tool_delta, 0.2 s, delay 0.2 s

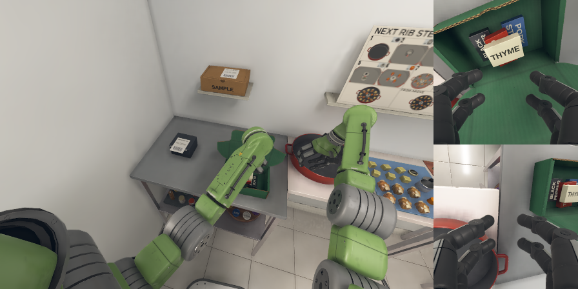R 381 575 442, -27 96 6, -95 -27 17, 29, tips 18 -22 146, 18 23 147, -18 24 146, -18 -23 146. L 145 594 457, 10 91 39, -84 -14 52, 61, tips 18 39 146, 18 -38 147, -18 -37 146, -18 37 147. Base. Camera 746, 0 72 69, 100 0 0

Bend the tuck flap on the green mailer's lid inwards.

R536575548466499504492t500500500i500498500r500501501 L472512412501502563471t500483500i500513500m500512500r500488500 B500500500
